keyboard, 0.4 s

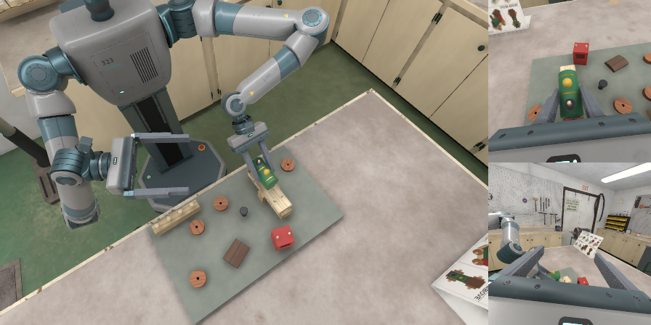R -159 591 310, 99 11 8, 7 5 -100, 128. L 45 866 413, 37 74 -56, -83 -1 -55, 49. Base. Camera 1008, -2 88 47, 100 3 0

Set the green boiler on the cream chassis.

L> d1 f6 s2 i1 x10
